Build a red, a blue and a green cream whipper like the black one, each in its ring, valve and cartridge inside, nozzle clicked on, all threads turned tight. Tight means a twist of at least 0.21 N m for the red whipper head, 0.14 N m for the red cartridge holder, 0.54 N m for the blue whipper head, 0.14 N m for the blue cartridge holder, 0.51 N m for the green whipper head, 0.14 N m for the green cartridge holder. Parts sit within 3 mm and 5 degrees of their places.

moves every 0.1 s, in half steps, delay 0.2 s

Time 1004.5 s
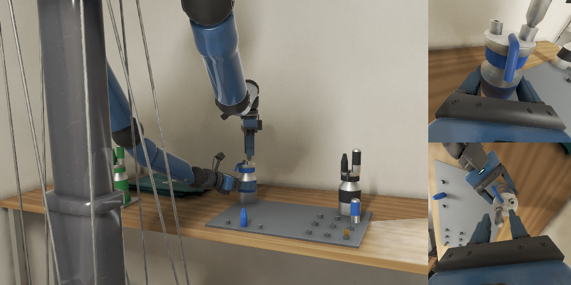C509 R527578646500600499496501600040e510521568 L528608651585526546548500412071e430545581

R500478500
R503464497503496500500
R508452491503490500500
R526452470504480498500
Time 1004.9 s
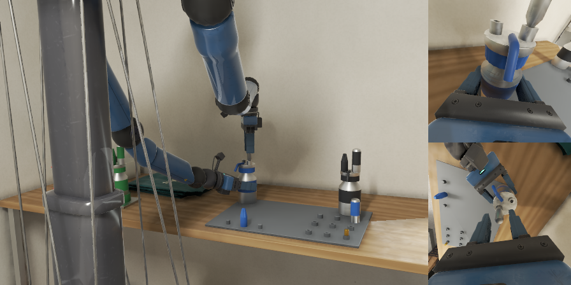C509 R528572645500600501494499600040e510522568 L528608651585526546548500412071e430545581

R551464441505468497500
R573482420507460495500
R583498414507454495500
R586510413504454493500
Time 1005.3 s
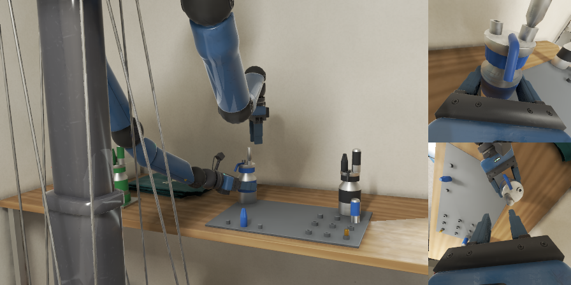C509 R539565632502600506469495595040e513530559 L528608651585526546548500412071e430545581

R588518418501454493500
R590522422497454495500
R593526424494454495500
R594532428491454498500
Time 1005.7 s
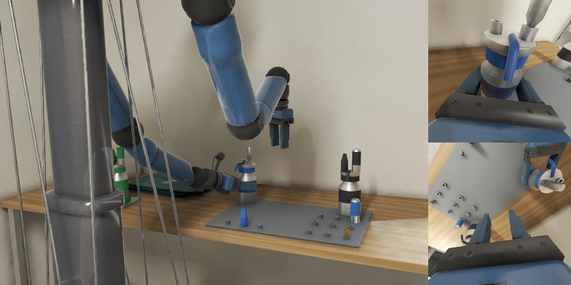C509 R556568616504600508441496581040e518538546 L528608651585526546548500412071e430545581

R595536434489454501500
R595540440490454502500
R597542444493456502500
R597548449496454502500
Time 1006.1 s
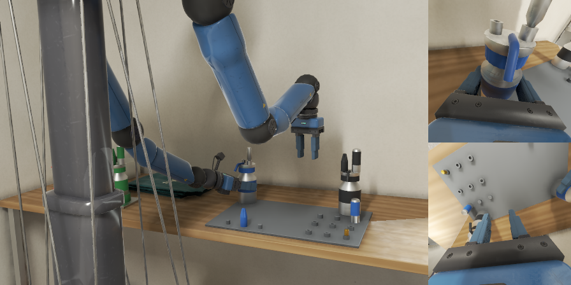C509 R577576601502600502417500556040e527538540 L528608651585526546548501412071e430545581

R595556455497454500500
R588562463498456499500
R574566469498460499500
R554564478500466497500
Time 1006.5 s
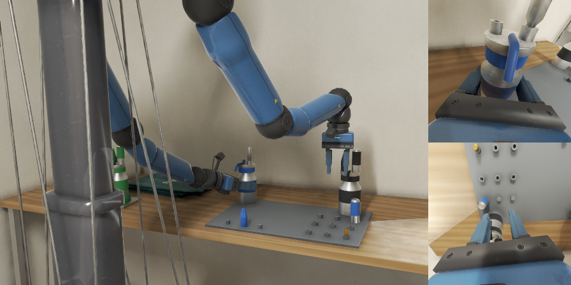C509 R597589591500600500403500525040e537533538 L527608651585526546548501412071e430545581

R530556489501472498500
R513538498501482498500
R504516498
R502502501
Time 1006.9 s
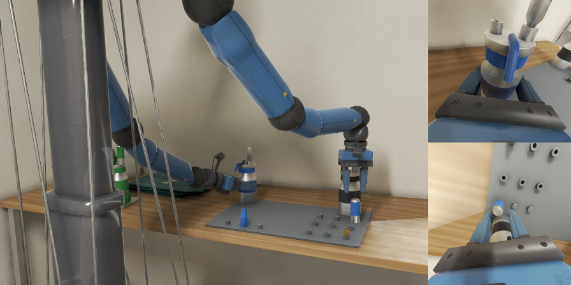C509 R605601587500600500400500504040e543529539 L527608651585526546548501412071e430545581

hold
hold
hold
R500516500
R501532498499500502500
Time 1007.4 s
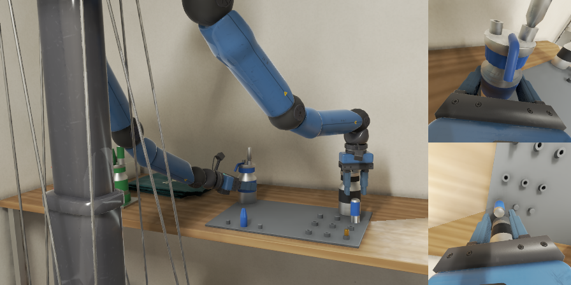C509 R606601587501600500400501504040e543529539 L527608651585526546548501412071e430545581

R500532497
R500524497
R500512500
hold
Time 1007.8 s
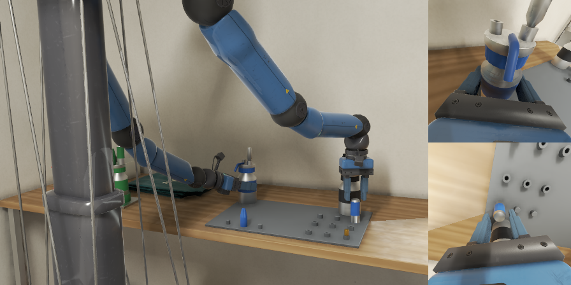C509 R606607587500600500400500504040e545527540 L527608651585526546548501412071e430545581

R500500500
hold
R500500500500500500476
hold
hold
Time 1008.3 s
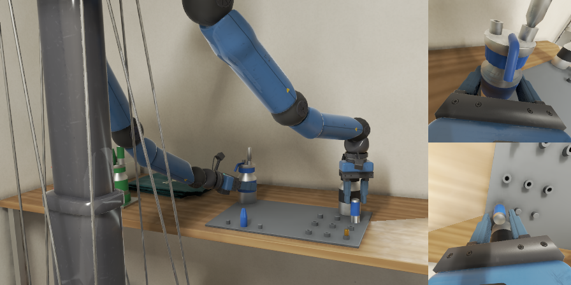C509 R606608587500600500400500504040e545527540 L527608651585526546548501412071e430545581

hold
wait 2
R500498500
R500486500
R498472499500496500500
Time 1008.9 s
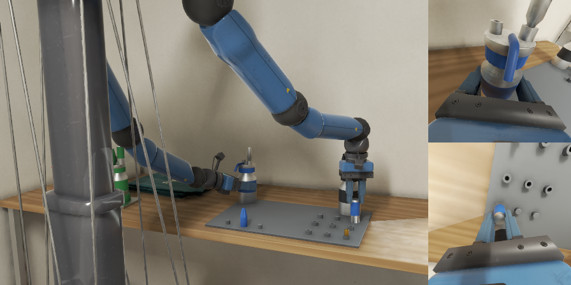C509 R606608587500600500400500504026e545527540 L527608651585526546548501412071e430545581

R496454499500486500500
R487440499500472500500
R465426501500450500500
R439418506500432500500
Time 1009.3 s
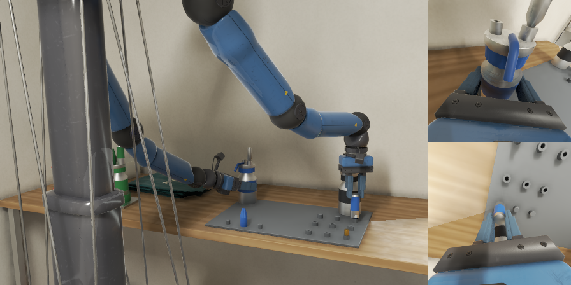C509 R605600587500600500400500496026e542530538 L527608651585526546548501412071e430545581

R422418519501422498500
R414424534501418498500
R414432550502418494500
R415440564505416491500
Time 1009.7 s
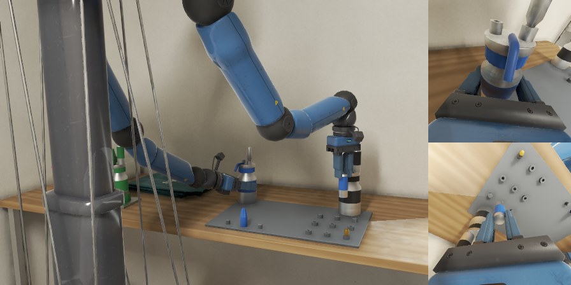C509 R589581591502600502419502441026e531538536 L527608651585526547548501412071e430545581

R419446575505416491500
R422450580505418491500
R422452580505418491500
R420454582505418491500
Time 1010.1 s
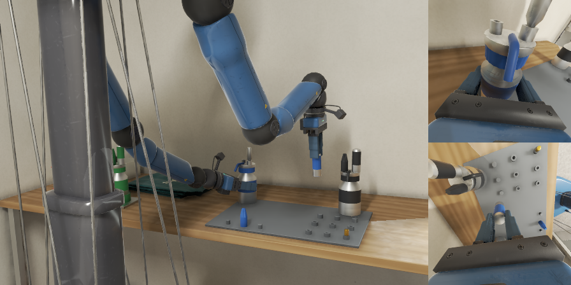C509 R573570605506600507463508408026e524538542 L528608651585526546548500412071e430545581

R418460582502420491500
R416464581499420492500
R413466578498418493500
R411468574498420493500
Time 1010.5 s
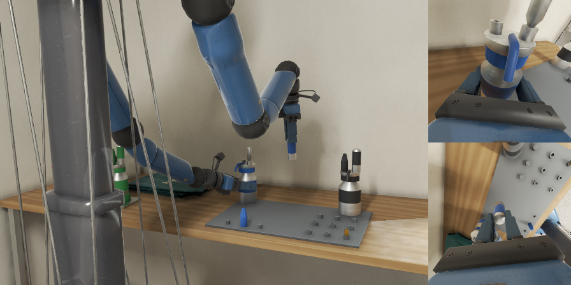C509 R556560623507599513524511404026e518534552 L528608651585526546548500412071e430545581

R415474567497426495500
R423480558495434496500
R438486544490448499500
R455494530485462502500
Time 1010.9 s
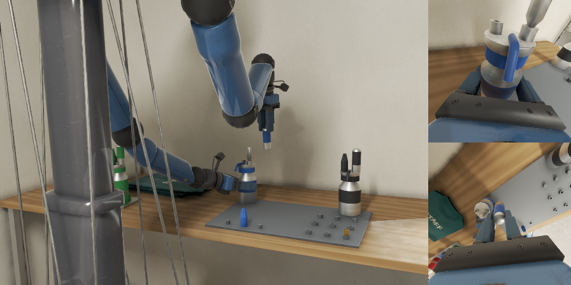C509 R537554639504599513574506433026e512527562 L528608651585526546548500412071e430545581

R469500518483472504500
R478506510485480502500
R490504505492490501500
hold
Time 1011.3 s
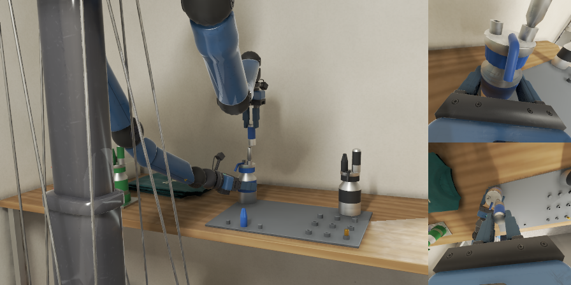C509 R527554645500600501590500457026e510519570 L528608651585526546548500412071e430545581

hold
hold
R500502500
R499508502502500501500
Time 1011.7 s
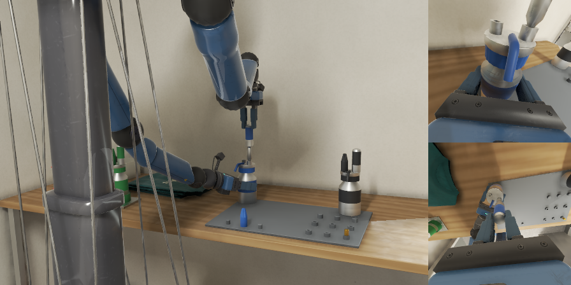C509 R527554646500600500591500458026e510518571 L528608651585526546548500412071e430545581

R497520500
R498530499
R500534500
R500534500
